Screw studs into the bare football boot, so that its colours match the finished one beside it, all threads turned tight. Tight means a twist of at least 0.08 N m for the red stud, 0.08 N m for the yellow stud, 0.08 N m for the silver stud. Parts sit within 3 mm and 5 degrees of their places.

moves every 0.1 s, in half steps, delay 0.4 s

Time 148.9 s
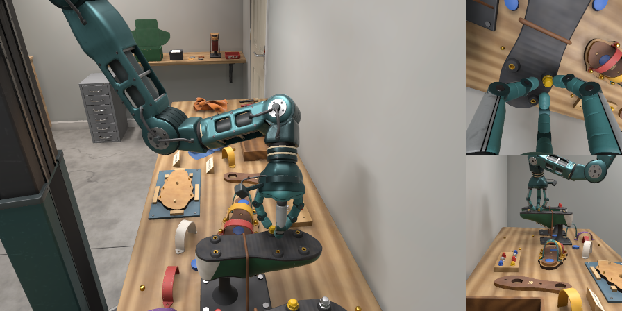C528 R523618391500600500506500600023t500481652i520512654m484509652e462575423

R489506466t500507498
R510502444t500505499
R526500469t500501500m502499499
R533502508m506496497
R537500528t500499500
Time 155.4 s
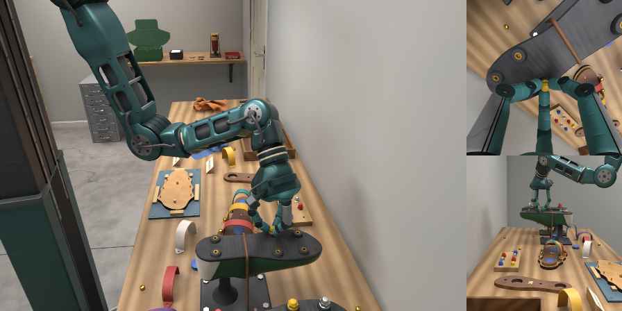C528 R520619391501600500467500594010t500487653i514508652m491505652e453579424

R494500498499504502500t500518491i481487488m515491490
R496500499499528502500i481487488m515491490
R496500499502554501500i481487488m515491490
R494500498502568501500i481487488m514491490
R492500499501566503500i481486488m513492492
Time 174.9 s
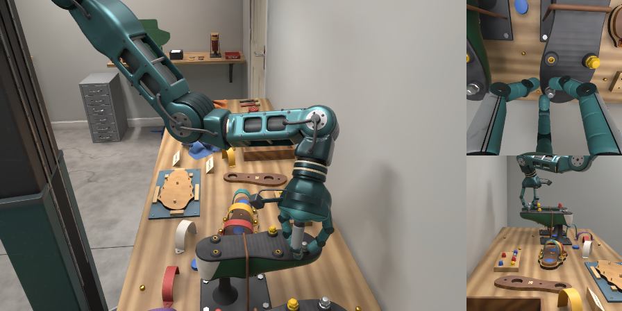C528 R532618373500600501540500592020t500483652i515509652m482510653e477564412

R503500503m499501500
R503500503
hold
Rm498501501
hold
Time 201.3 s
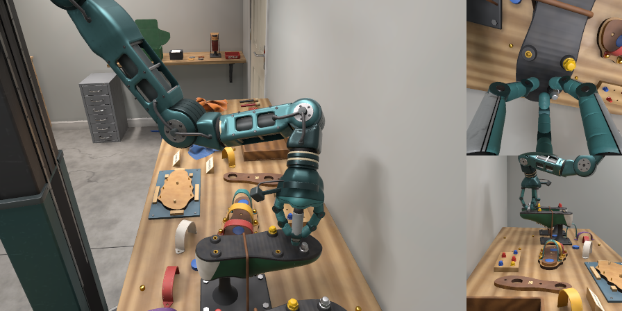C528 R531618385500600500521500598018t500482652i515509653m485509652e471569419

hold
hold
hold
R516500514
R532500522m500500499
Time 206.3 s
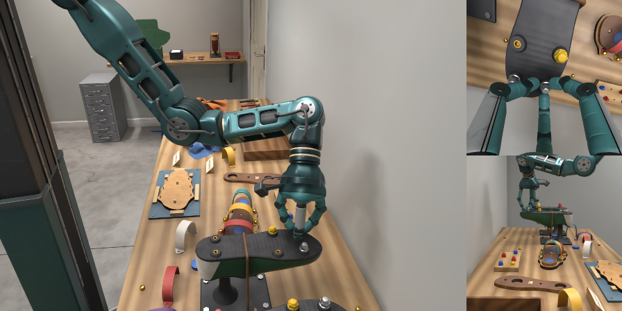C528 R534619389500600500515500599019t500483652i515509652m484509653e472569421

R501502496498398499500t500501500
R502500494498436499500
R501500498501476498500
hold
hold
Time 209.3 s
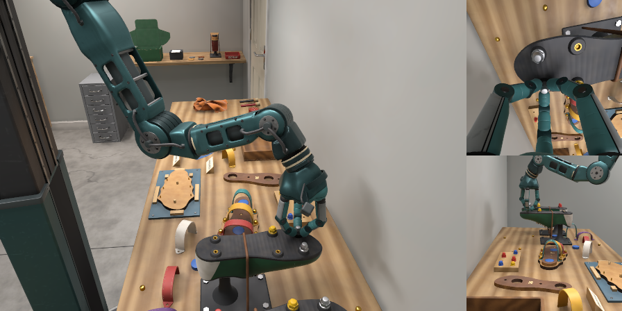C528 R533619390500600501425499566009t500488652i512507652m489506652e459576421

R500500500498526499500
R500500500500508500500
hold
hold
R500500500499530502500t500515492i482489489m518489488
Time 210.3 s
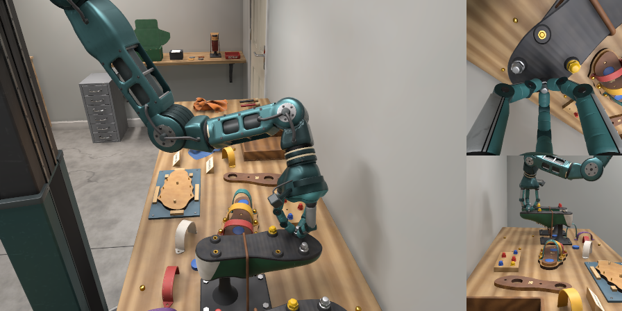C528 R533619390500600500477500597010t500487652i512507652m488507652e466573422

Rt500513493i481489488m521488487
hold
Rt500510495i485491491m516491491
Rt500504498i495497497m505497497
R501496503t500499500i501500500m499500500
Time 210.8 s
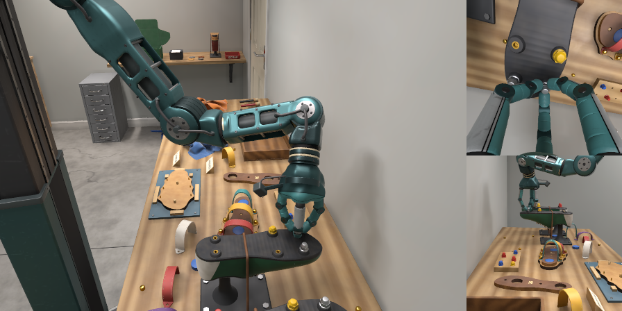C528 R533619389501600500521500598010t500488652i512507653m488507653e473569421

R501484503m499501500
R502472505500498500500t500499500i501501500m498501500
R503468527500488500500t500499499i502501500m498501500
R502470552500480500500t500495500i504502500m496502500
R504482576500474500500t500495500
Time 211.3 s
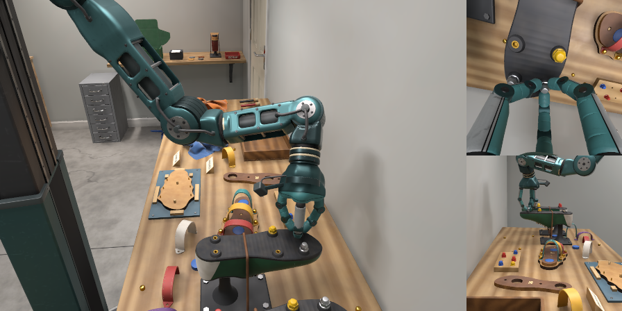C528 R533619390500600500521500598014t500486653i514508653m487508653e473569421

R504494593499470502500
R507498603499468502500
R507500603500468500500
R508508601502468501500
R507516598502468501500
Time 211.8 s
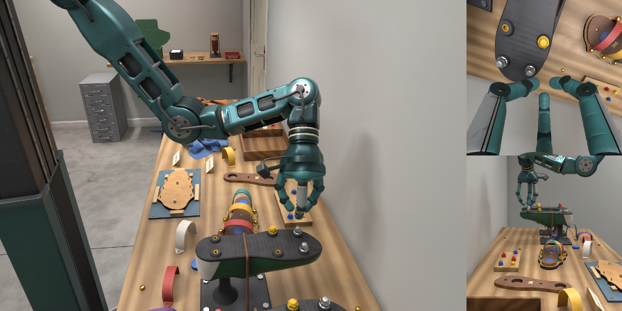C528 R534612402501600500505500600021t500481652i517510653m483510653e471571428

R506530596502468501500
R506544589501468498500
R505556585501468498500
R505564580502468501500
R505566579502468501500
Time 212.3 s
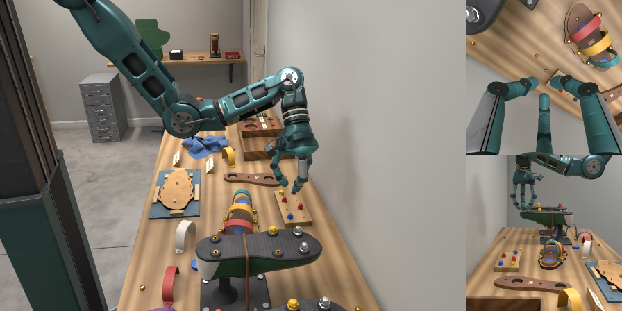C528 R536614430500600499475501597023t500481652i517510653m483510653e468572439

R508564577501468498500
R506564577501470498500
R505564574501470498500
R505560557503478499500
R503554539502486501500
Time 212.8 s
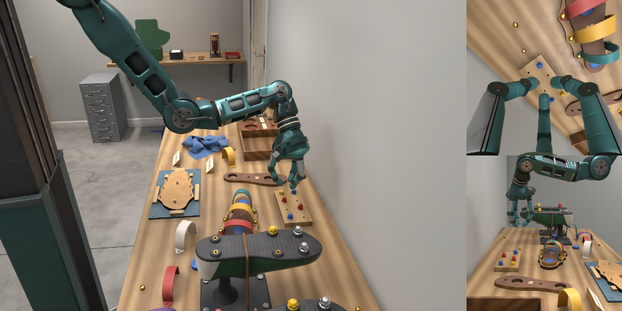C528 R537630453500600499447500585023t500481652i517510653m483510653e466572447

R501544520
R501532504
R501516498501500498500
hold
hold
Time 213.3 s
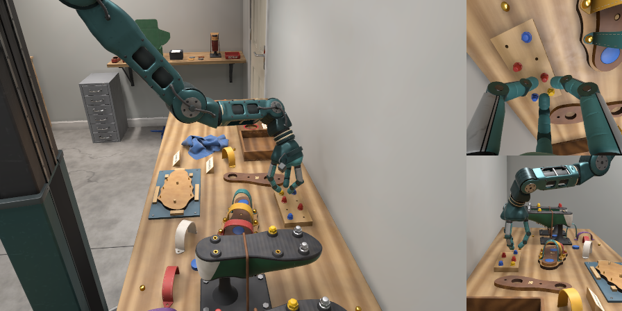C528 R538647468500600500431500572023t500481652i517510653m483510653e470567454

hold
hold
hold
hold
hold
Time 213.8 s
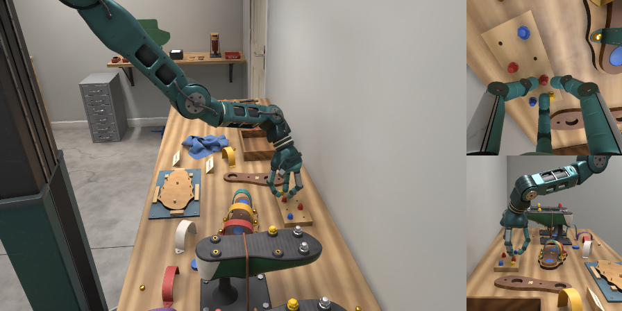C528 R538650468500600500431500572023t500481652i517510653m483510653e471567454

R502512501
R504524501
R504524501
R502520501
R500514500
R498508499
hold
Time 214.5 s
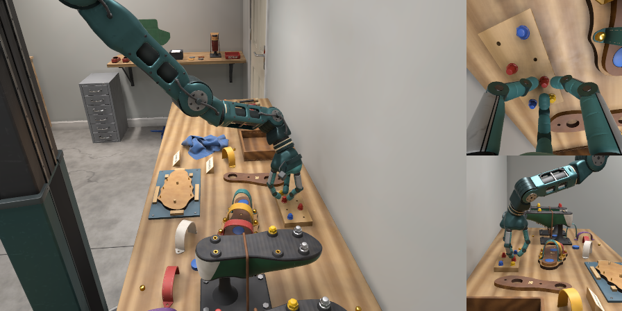C528 R539652468500600500431500572023t500481652i517510653m483510653e473565455

hold
hold
hold
R502502501t500504500i495497500m505497500
R499502502
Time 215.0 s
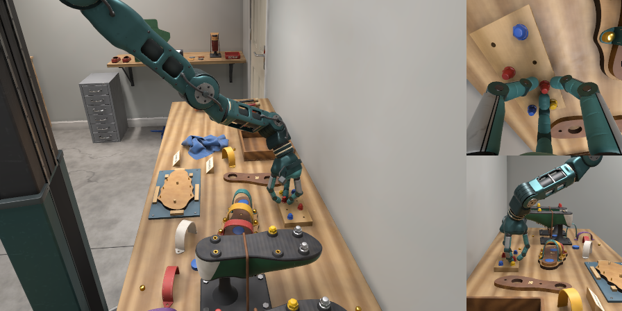C528 R539656468500600500431500572023t500481652i517510653m483510653e477562457

Rt500504500m505497500
R500504500t500504500i495497499m505497499
Rt500501500i497498499m503498499
R500504500t500504498i493496497m506496497
Rt500506497i491495495m508495495
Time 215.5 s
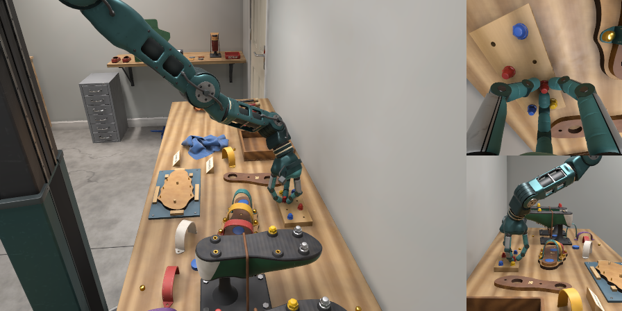C528 R539656469500600500431500572015t500484652i514508653m486508653e477561457

hold
Ri491495495
Ri492495496
hold
hold
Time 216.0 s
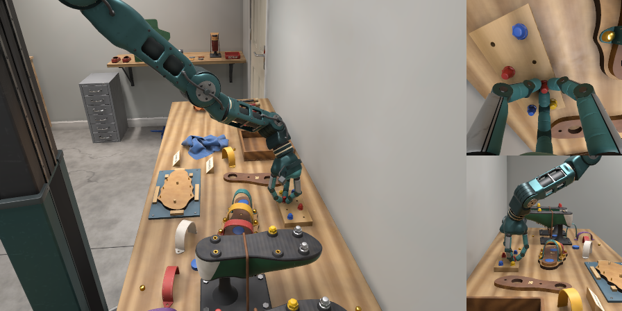C528 R539656469500600500431500572011t500486652i512507652m489507652e478560458

R500490500
R500474500
R499454497500502500500
R495438492500504500500
R482432472499506502500
R472430454499508502500
R464432442500508500500
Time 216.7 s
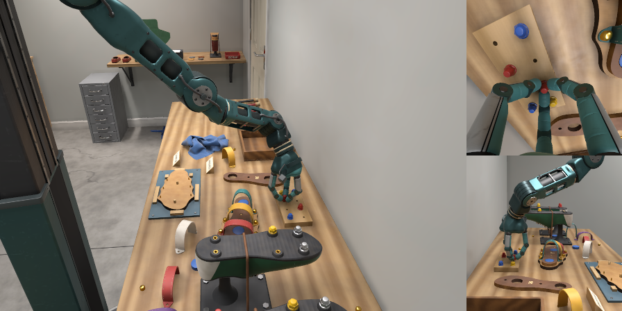C528 R539652469500600500431500572011t500486652i512507652m489507652e472566455

R460434434500508500500
R457434431499508502500
R459434432499508502500
R459436432499508502500
R459438432499510502500
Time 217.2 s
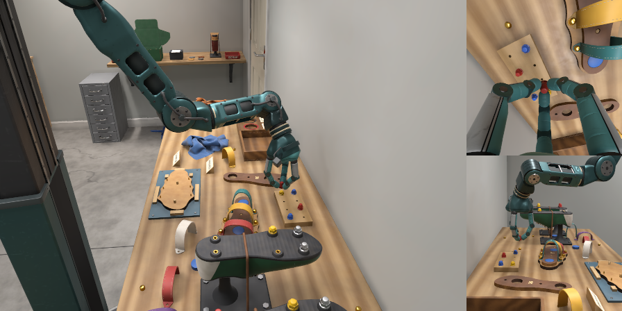C528 R532634458501600500435500576011t500486652i512507652m489507652e458576445

R456444429500510500500
R453452423500508500500
R449468418497508501500
R448484415497508501500
R449494413499508502500
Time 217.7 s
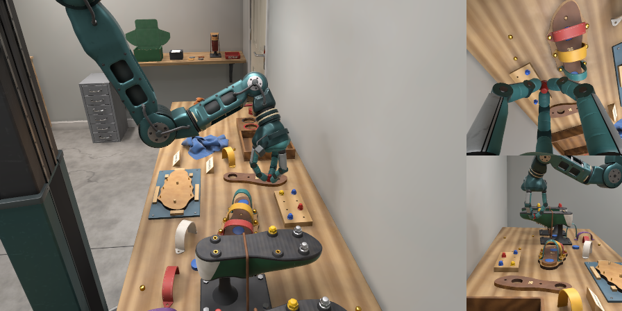C528 R521616440500600501442500581011t500486652i512507652m489507652e449580437

R447498412499508502500
R446502414500508500500
R446502414498508499500t500506497i493494496m506496497
R446500414497508501500i493494496
R450500416497508501500i493494496
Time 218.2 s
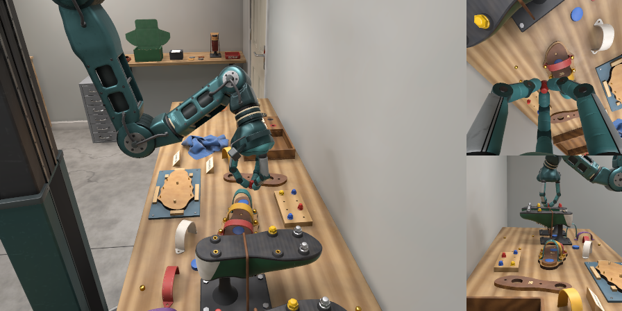C528 R507610417500600501448500586011t500486652i512507652m489507652e438583431

R455502426500506500500i493494496
R462506439500504500500i493494496
R476512461i493494496
R488518481i493494496
R496512494i493494496
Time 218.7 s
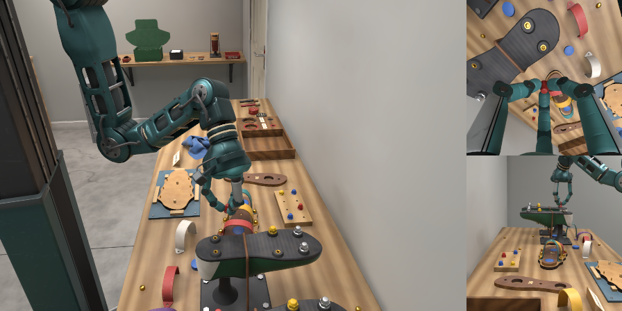C528 R493610393500600500455500589011t500486652i512507652m488507652e430584429

Ri493494496
Ri493494496
R500500500i493494496
R500502500i493494496
R502508501498500499500i493494496
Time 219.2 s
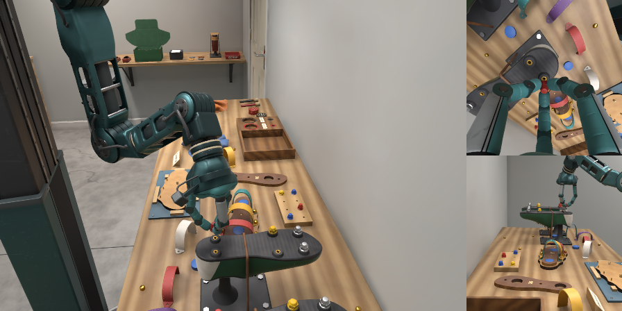C528 R488613386500600501456500590011t500486652i512507652m488507652e428584430

R502518501i493494496
R502520501i493494496
R500518500i493494496
R500512500i493494496
R500510500500504500500i493494496
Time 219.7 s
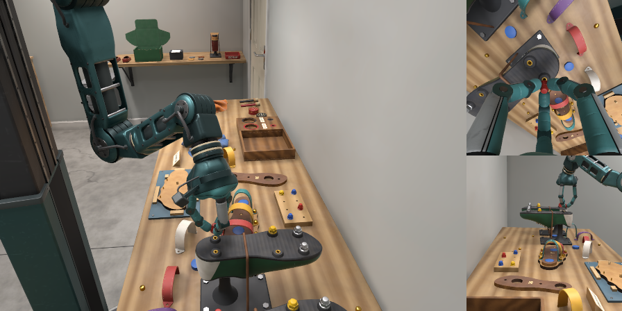C528 R489615386500600500456501590011t500486652i512507652m488507652e427584430

R500506500500540500500i493494496
R500502500500584500500i493494496
R502502501500606500500i493494496
R503502499499604502500i494495496
R503496499499568502500i494495496
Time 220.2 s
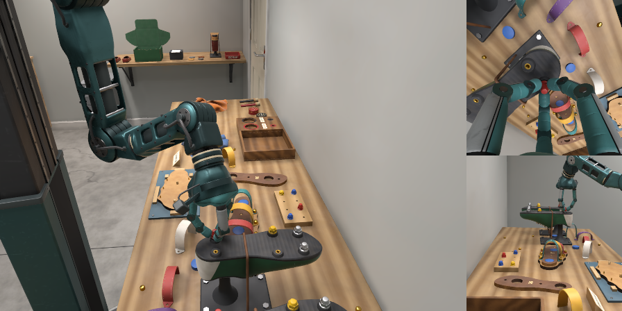C528 R488618386500600500460500592011t500486651i512507652m488507652e426584431

R502492501i493494496
R500492500502504501500i493494496
Ri493494497
Ri494495497m505498497
Ri494495497m506498497
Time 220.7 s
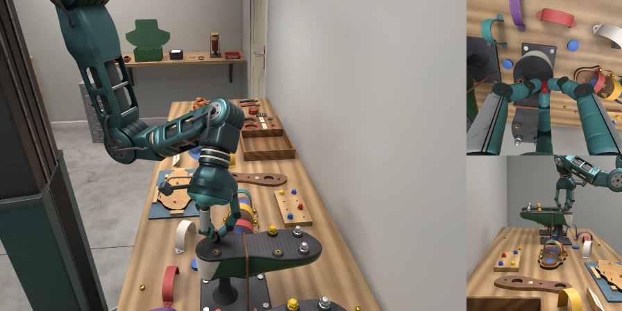C528 R489618386500600499535501594010t500487651i512507652m489506652e438583426

Rt500503498i495496497m504498497
Rt500501499i498499499m502499499
Rt500499500i501500500m499500500
Rt500499500i501501500m499501500
Rt500498500i502501500m498501500
Rt500498500m498501500
R500500500500498500500
R500500500500484500500i502501500m498501500
R500500500500468500500t500498501m498501501
R500500500500460500500i502501500
R499500502500460500500t500498501
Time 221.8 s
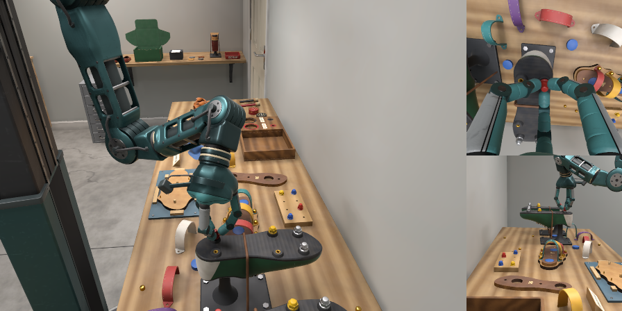C528 R489617386499600500535500594013t500485651i513507652m488507652e438583426

R500500500498474499500m499501500
R500500500
hold
hold
R519504505
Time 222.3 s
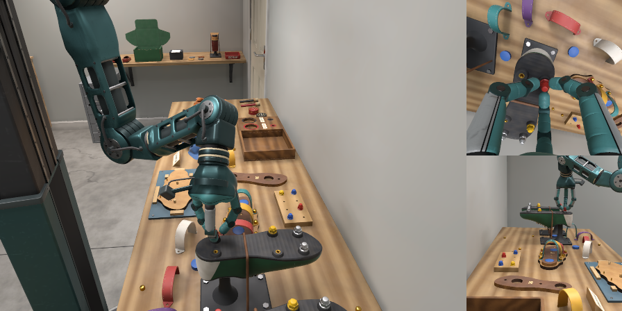C528 R489617386499600500506500600018t500483652i515509652m485509653e433584428

R529508513
R498506516
R458502517
R457500508
R472502496
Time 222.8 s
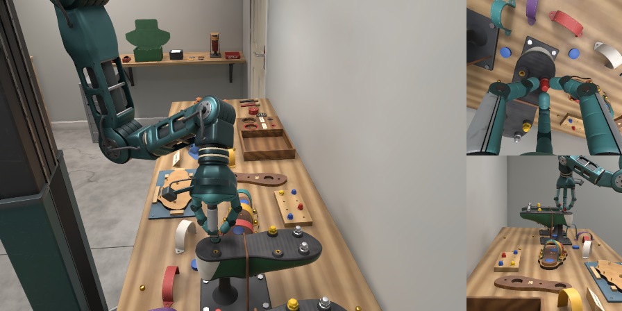C528 R490617386500600499505501600019t500482652i516509652m484509652e434584428

R493500466t500506498
R510500444
R527500467500500500500t500501500
R532502505t500499500m508495497
R537500528
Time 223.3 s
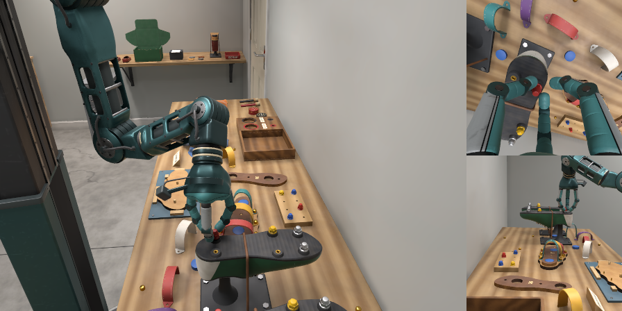C528 R485618387500600499504501600020t500481653i516509652m484509653e430584429

R532498535m501499500
R497498533i493496498
R456500522i492496498
R455502507i498499499
R466506494t500505499
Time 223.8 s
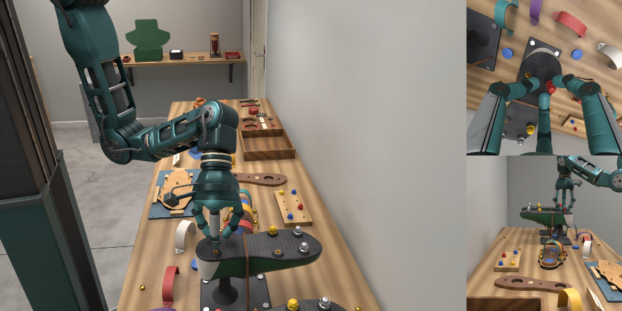C528 R491618385499600500504500600023t500482652i522513654m485509652e435583427

R490502464t500507498i501501500
R508500443
R527500467t500501500
R533502508t500499501m508495497
R538500529
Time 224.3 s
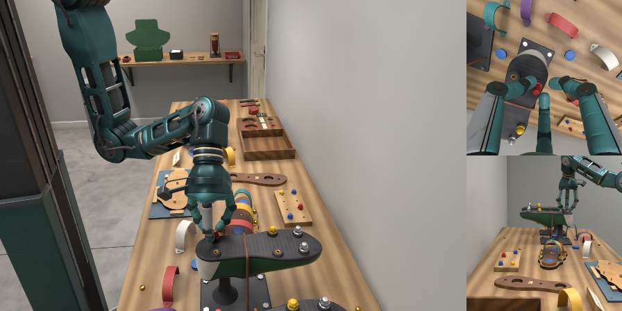C528 R485618387500600500504500600020t500481653i515509652m484509653e430584429

R533498533t500499500m501499499
R495498532i493496498
R453500523i492495497
R455502507i497498499
R469506493t500506498i499500500
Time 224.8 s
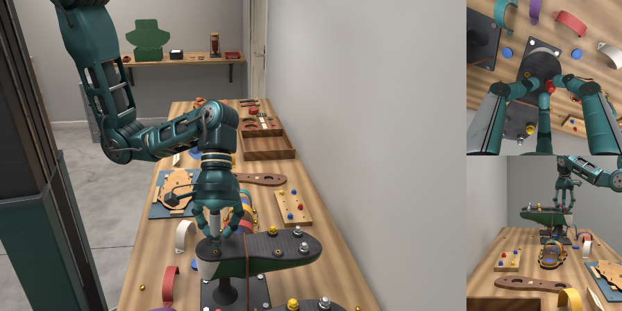C528 R491618385499600500504500600024t500482653i522513654m485509652e435583427

R492500463t500507498i501501501
R510498444t500504499
R525500467t500501500
R531502509t500499500m508496498
R538500531
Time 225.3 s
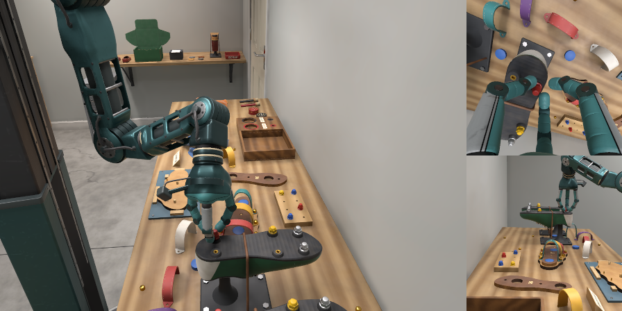C528 R485618387500600500504500600019t500481653i515509652m484509652e430584429

R533498533i498499499m501500500
R495500530i493496497
R454500522i493496497
R453500506i498499499
R468504495
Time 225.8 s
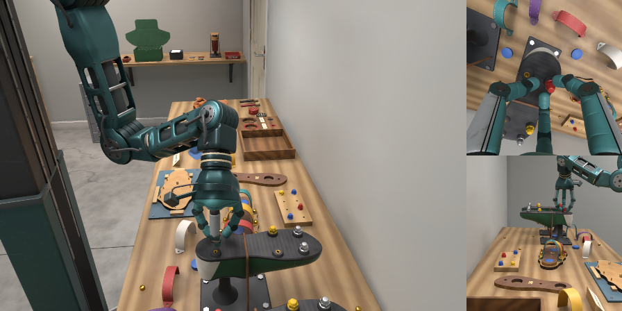C528 R492618386499600500504500600023t500482652i522512655m485509652e436583427

R492502463t500507498
R510500444
R525500467t500501500
R533502508t500499500m508495497
R538500529
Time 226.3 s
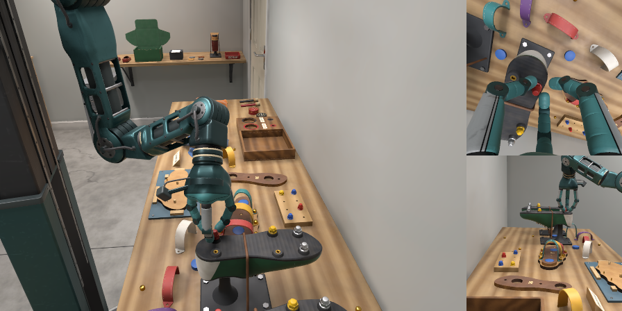C528 R485618387500600500504500600020t500481653i515509652m484509653e430584429

R533498533m501499499
R495498530i493496498
R455500524i493496497m499501500
R454502509i498499499
R468506495t500505499
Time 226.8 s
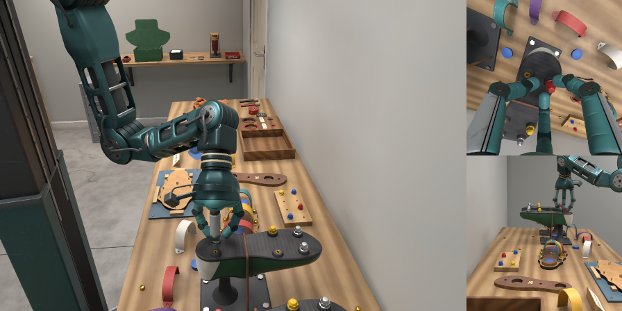C528 R492618386499600500504500600023t500482652i522513654m485509652e436583427

R493502468t500507498
R508500448t500504499i501500501
R511498457t500501500
R506500479t500499500m508496498
Rm507496498
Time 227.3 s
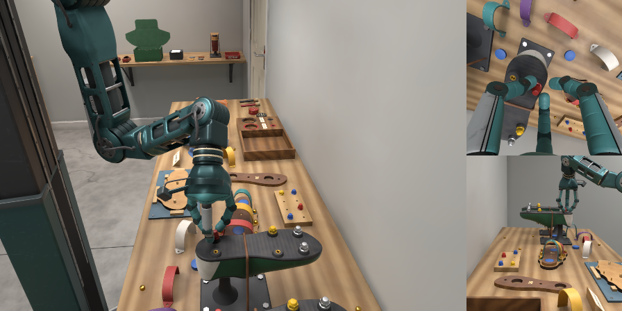C528 R485618387500600500504500600020t500481653i515509652m484509652e430584429

Rm503498499
Rm499500500
hold
hold
R501502503
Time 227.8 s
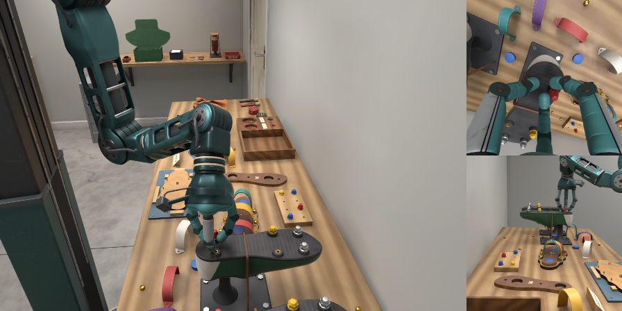C528 R487618381499600500504500600019t500482652i516509653m485508652e433584427

R501500503
hold
hold
hold
R514500514
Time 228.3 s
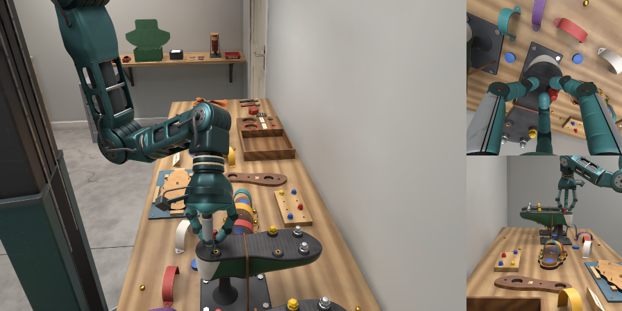C528 R487618381500600500504500600020t500482652i516509653m484509652e433584427

R526500527
R535500532
R533500531i498499499
R495500526i495497497
R451500518i497498498
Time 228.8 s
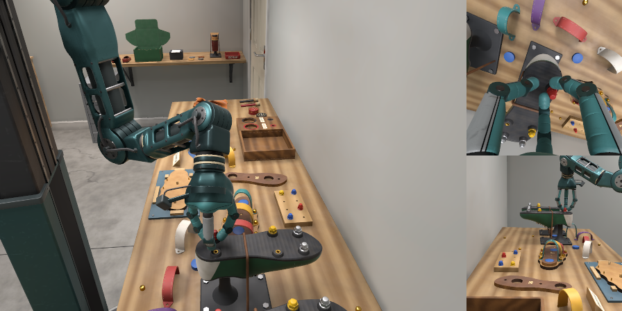C528 R489618383500600500504500600020t500482652i516509653m484509652e434584427

R450500507i499499500
R463506495t500505499
R491504467t500508498
R510500444
R526500469t500501500
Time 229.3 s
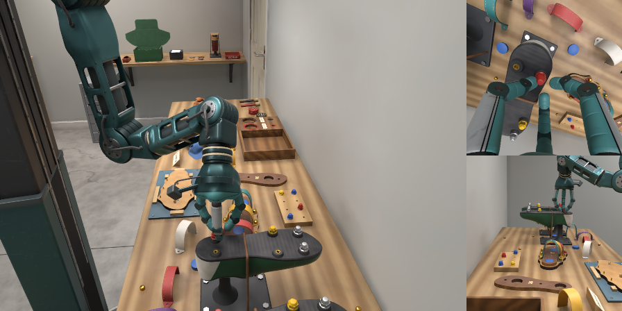C528 R490618389501600499504501600022t500478653i516509652m484509652e432584429

R533502508t500499500m507496498
R537500528
R533498533
R493500530i494496497
R453500523i495497497
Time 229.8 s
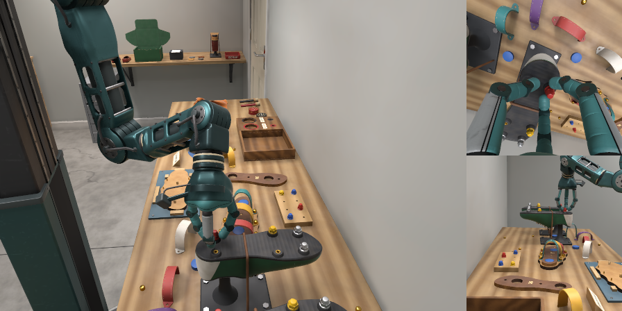C528 R489618383499600500504500600020t500483652i516509653m482510653e434584427

R452502508i499499499
R463506495m499500500
R489504466t500508498i501500501
R509500446t500505499
R526500469t500501500
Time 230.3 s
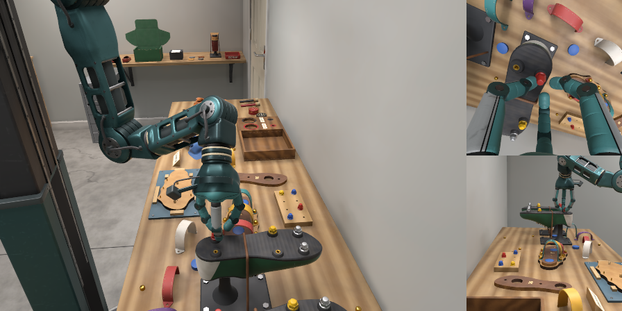C528 R489618389501600498504502600023t500475654i515509652m485509652e430584430

R534502506t500499500m508496497
R537500526
R533498531m501499500
R493500530i493496497
R451500523
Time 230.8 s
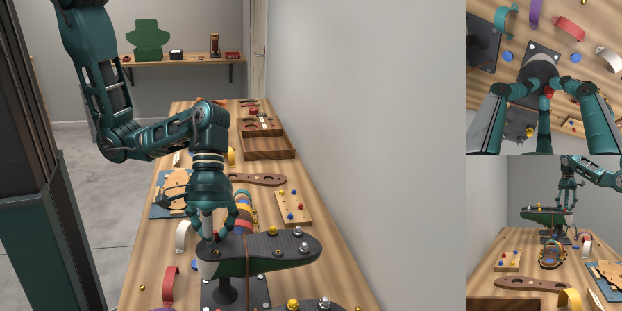C528 R489619384499600500504500600021t500483652i516509653m482510653e434584427

R452500508i498499499
R467506497t500506498
R491502465t500508498i501500501
R510500444t500506499
R527500467t500501500
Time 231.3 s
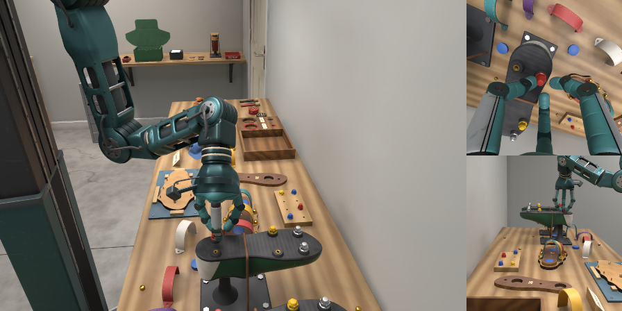C528 R488618389500600499504501600023t500475654i515509652m484509653e430584430

R533502508t500499500m508496497
R537500528t500498500
R533498533m501499499
R493498530i493496497
R453500523
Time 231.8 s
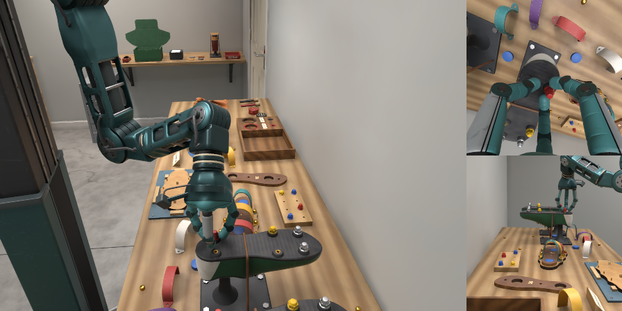C528 R488618383500600500504500600020t500484652i516509653m481511654e433584427

R452502508i499499499
R463506495
R487506472t500507498
R508500454t500505498
R518502479t500501500m501499500
